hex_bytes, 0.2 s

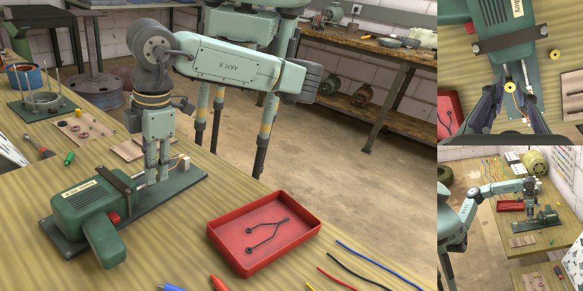R -94 368 471, 0 100 -1, -56 0 83, 26. Camera 1336, 6 53 84, 99 -11 0

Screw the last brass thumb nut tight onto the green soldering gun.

8128137597ED7EE68EC96
